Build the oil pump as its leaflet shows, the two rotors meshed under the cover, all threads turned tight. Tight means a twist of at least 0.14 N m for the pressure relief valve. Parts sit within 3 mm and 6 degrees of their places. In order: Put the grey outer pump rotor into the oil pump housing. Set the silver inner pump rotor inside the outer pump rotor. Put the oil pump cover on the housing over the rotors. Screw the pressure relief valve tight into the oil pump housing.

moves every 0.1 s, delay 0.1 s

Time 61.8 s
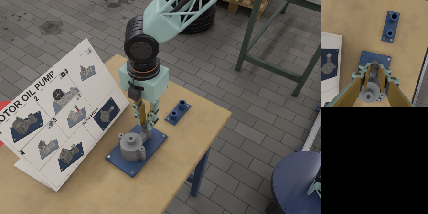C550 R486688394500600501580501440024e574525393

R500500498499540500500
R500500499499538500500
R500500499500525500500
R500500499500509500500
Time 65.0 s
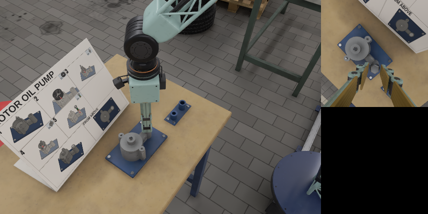C550 R486688394500600500486500599037e574525393

R500500499500460500500
R500500500500460500500
R500500500500460500500
R500500500500460500500
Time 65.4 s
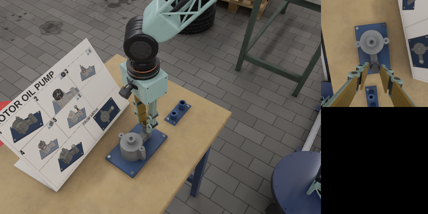C550 R486688394500600500432500573037e574525393

R500500500500459500500
R500500500500460500500
R500500500500460500500
R500500500500460500500
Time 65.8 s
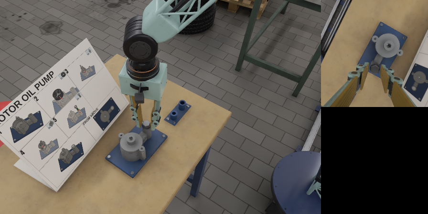C550 R486688393500600500402500520037e574525393

R500500500500460500500
R500500500500460500500
R500500500500460500500
R500500500500460500500
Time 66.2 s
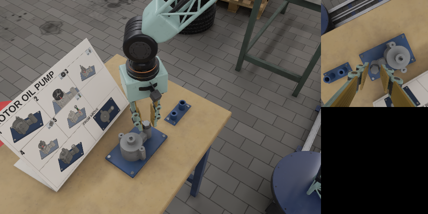C550 R486688394501600500409500459037e574525393

R500500500500470500500
hold
R500500500500498501500
hold
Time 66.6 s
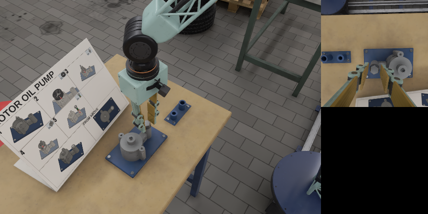C550 R486688393500600500428500430037e574525393

R500500500
R500500500500500500463
R500500500
hold
hold
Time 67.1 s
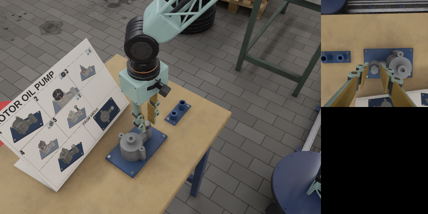C550 R486688393500600500429500430035e575525392

hold
hold
hold
R500500500500511499500
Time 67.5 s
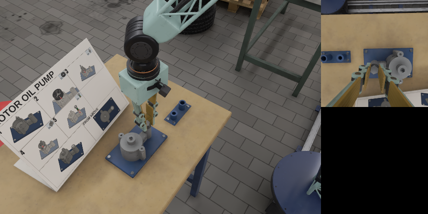C550 R486688393500600500428500430024e575525392

R500500500500528499500
R500500500500538500500
R500500500500540500500
R500500500500540500500
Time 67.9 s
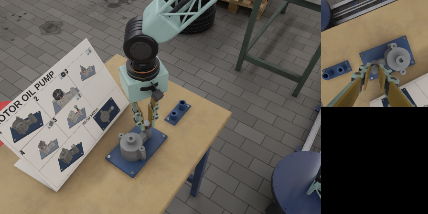C550 R486688393500600500406500466024e574525393

R501500500500541500500
R501500500500540500500
R501500501500540500500
R501500501500540500500
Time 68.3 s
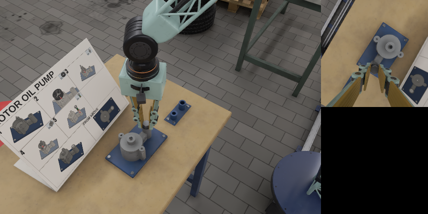C550 R486688393500600500404500527024e574525393

R501500500500540500500
R501500500500541500500
R502500500500541500500
R502500500500540500500
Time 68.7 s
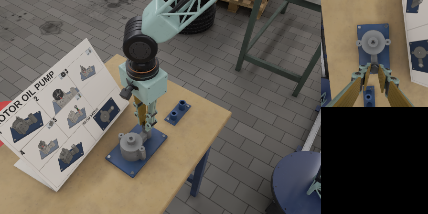C550 R486688394500600500438500578024e574525393

R502500500500540500500
R502500500500540500500
R502500500500540500500
R502500500500541500500
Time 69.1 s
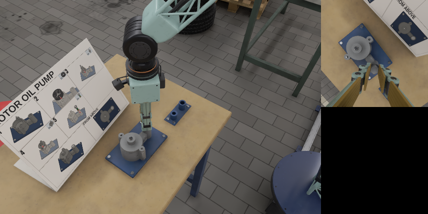C550 R486688394500600500494500600024e574525393

R502500500500541500500
R502500499500540500500
R502500499500540500500
R502500499500541500500
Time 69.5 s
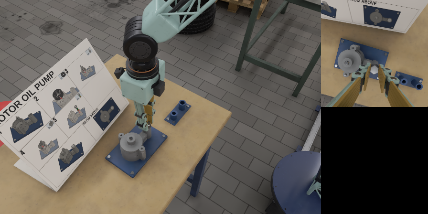C550 R486688394500600500553500585024e574525393

R502500499500540500500
R502500499500540500500
R502500499500540500500
R501500498500541500500
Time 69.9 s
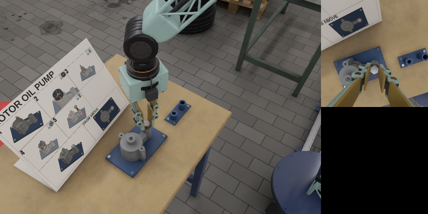C550 R486688394500600500593500538024e574525393

R501500498500541500500
R501500498500540500500
R501500498500540500500
R501500498500540500500
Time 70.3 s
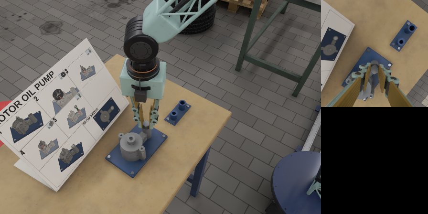C550 R486688394500600500597500477024e574525393

R500500498500540500500
R500500499500540500500
R500500499500540500500
R500500499500540500500
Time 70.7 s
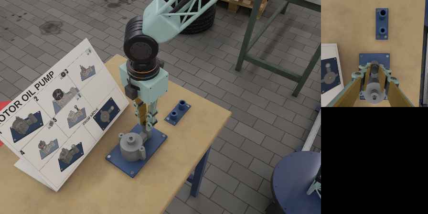C550 R486688394500600500566500425024e574525393

R500500498500539500500
R500500499500527500500
hold
hold
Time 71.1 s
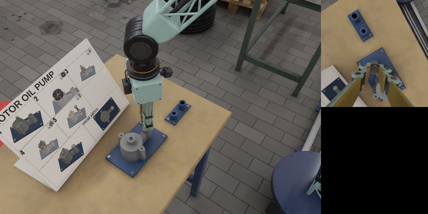C550 R486688394500600500524500403024e574525393

R500500499500500500500
hold
R500500499500500500513
hold
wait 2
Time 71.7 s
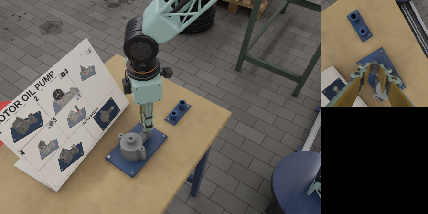C550 R486688394500600500524500403033e574525392

R500500500500499500500
R500500500500486500500
R500500500500470500500
R500500500500462500500
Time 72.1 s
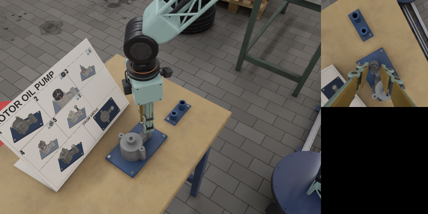C550 R486688393500600500532500405037e574525392

R500500500500460500500
R500500500500460500500
R500500500500460500500
R500500500500460500500
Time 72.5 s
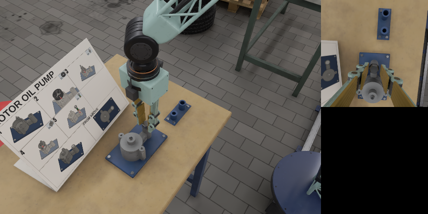C550 R486688393500600500580500440037e574525392

R500500500500461500500
R500500500500461500500
R500500501500460500500
R500500501500460500500
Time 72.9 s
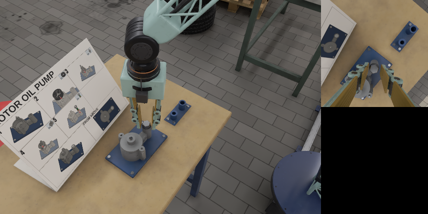C550 R486688393500600500600500496037e574525392

R500500500500461500500
R500500499500461500500
R500500500500460499500
R500500500500460499500
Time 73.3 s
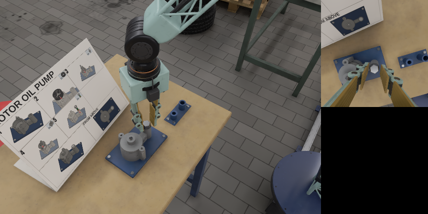C550 R486688393499600500584501554037e575525393

R500501500500461500500
R500500500500461500500
R500500500500460500500
R500500500500460500500
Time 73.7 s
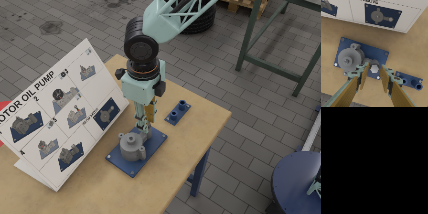C550 R486688394500600500538500592037e574525393

R500500500500461500500
R500500500500461500500
R500500500500460500500
R500500500500460500500
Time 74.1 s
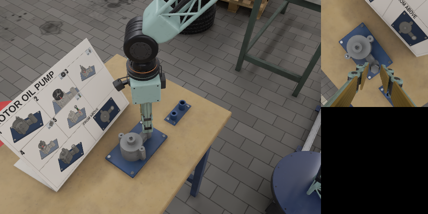C550 R486688393500600500478500598037e574525393

R500500500500460500500
R500500500500460500500
R500500500500461500500
R500500500500461500500
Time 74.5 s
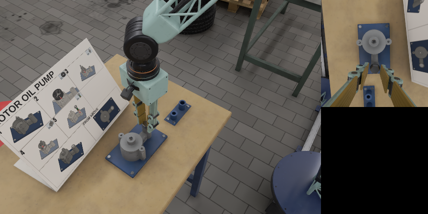C550 R486688393500600500426500567037e574525393

R500500500500467500500
R500500500500482500500
hold
hold
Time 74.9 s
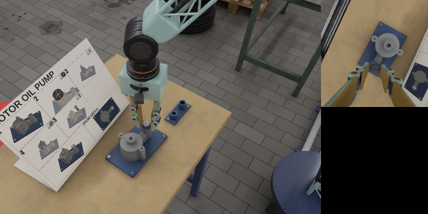C550 R486688393500600500404500527037e574525393

R500500500500501500463
hold
R500500500500500500500
hold
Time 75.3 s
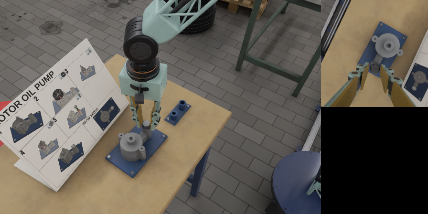C550 R486688393500600500404500527031e574525393

R501500500
hold
R501500500500501500500
R501500500500514500500
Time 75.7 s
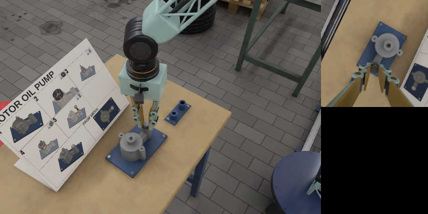C550 R486688394500600500404500527024e574525393

R501500500500530500500
R501500500500539500500
R501500500500541500500
R501500500500541500500
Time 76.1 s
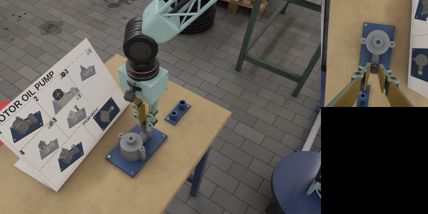C550 R486688394500600500425500567024e574525393

R501500500500541500500
R501500500500541500500
R501500500500542500500
R501500500500541500500
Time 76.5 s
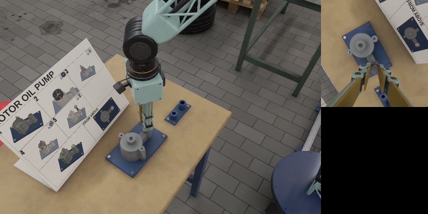C550 R486688394500600500478500598024e574525393

R501500500500541500500
R502500499500541500500
R501500499500541500500
R501500499500541500500
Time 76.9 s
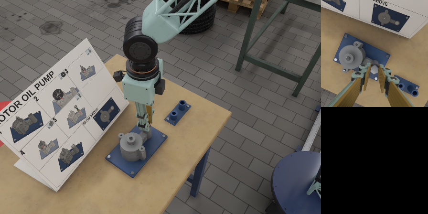C550 R486688394500600500539500592024e574525393

R501500499500541500500
R501500499500541500500
R501500499500541500500
R501500499500541500500
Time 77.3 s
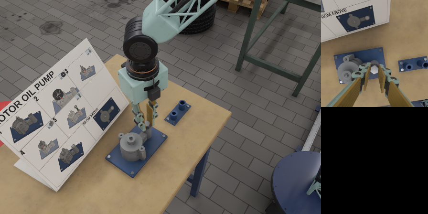C550 R486689394500600500585500552024e574525393

R501500499500541500500
R501500499500541500500
R501500499500541500500
R501500499500541500500
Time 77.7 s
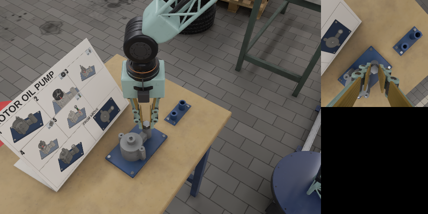C550 R486689394500600500600500493024e574525393

R501500499500541500500
R501500499500541500500
R501500499500541500500
R500500499500540500500
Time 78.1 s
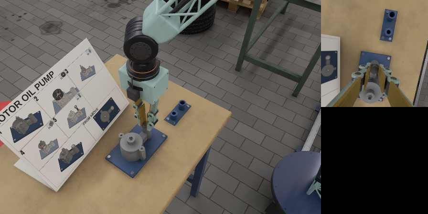C550 R486689394500600500577500437024e574525393

R500500499500534500500
R500500499500526500500
R500500499500520500500
R500500499500515500500
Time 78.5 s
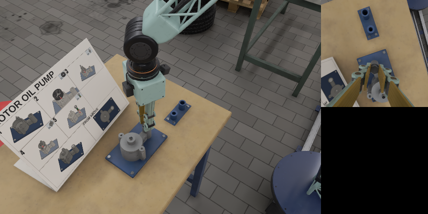C550 R486689394500600500542500409024e574525393

R500500499500509500500
R501500499500506500500
hold
hold
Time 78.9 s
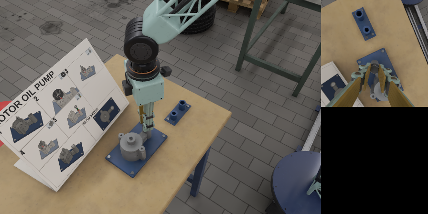C550 R486689394500600500534501406025e574525392

R501500500500503499520
hold
R501500500500503500500
hold
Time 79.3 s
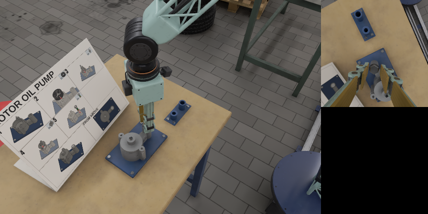C550 R486689394500600500533500405043e574525392

hold
hold
R500496500
R500485500
R502473500
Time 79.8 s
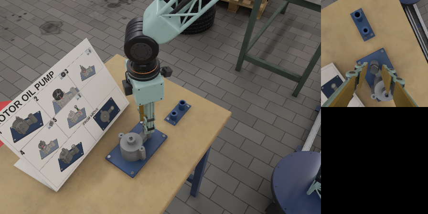C550 R486688394500600501531501405045e574525392

R506466500
R512464500
R522465500
R527468500
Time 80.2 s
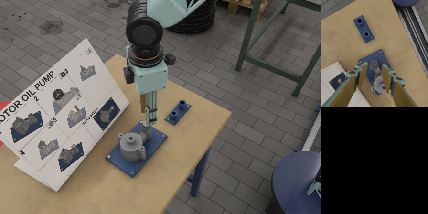C550 R489675394499600501531501405045e582516392

R526473500
R520480500
R513487500
R506494500
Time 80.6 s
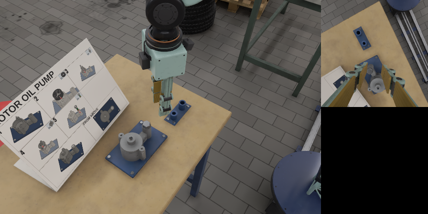C550 R500663393498600501531501405045e593504392

R502499500
hold
hold
hold
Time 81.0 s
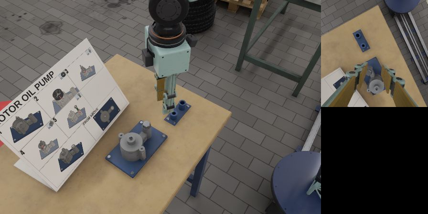C550 R501661393499600501531501405045e594503392

hold
hold
hold
hold
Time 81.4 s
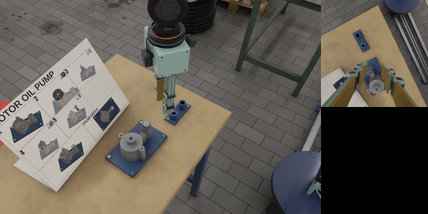C550 R501661393500600501531501405045e594503392

hold
hold
hold
hold
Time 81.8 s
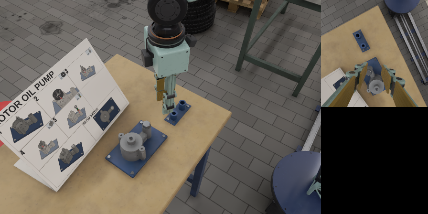C550 R501661393500600501531501405045e594503392

done
